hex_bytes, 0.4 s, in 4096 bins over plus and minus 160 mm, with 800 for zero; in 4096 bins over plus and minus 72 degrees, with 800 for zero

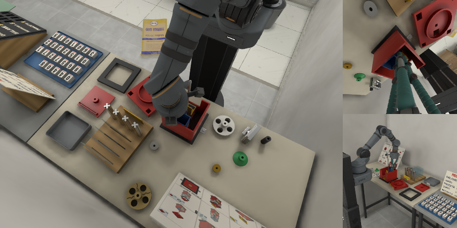R 12 638 291, 11 97 20, -86 -1 51, 7. Base. Camera 754, -1 91 41, 100 1 0

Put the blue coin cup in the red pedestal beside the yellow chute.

81281584A80F7F27FAFFC800800800
